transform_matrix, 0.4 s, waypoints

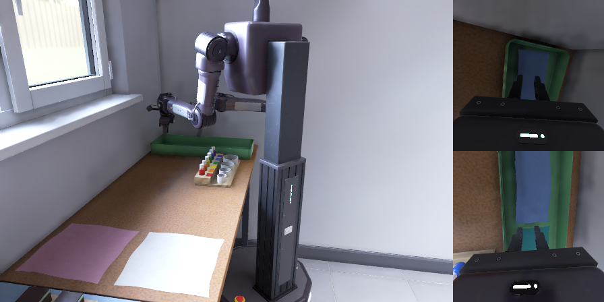R 475 45 119, 35 4 -93, 73 -64 25, 24. L 599 187 120, 36 -11 -93, 70 -63 34, 24. Base. Camera -988 935 606, 76 -56 -33, -59 -81 1
right matrix: 0.588 0.727 0.354 0.475 0.768 -0.639 0.037 0.045 0.253 0.250 -0.934 0.119; gripper: 0.024
left matrix: 0.620 0.699 0.356 0.599 0.770 -0.629 -0.106 0.187 0.150 0.340 -0.928 0.120; gripper: 0.024
base: 0.000 0.000 0.000

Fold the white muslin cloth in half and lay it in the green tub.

right matrix: 0.530 0.761 0.374 0.459 0.815 -0.579 0.022 0.013 0.233 0.294 -0.927 0.143
left matrix: 0.565 0.744 0.356 0.574 0.814 -0.574 -0.094 0.163 0.135 0.343 -0.930 0.143
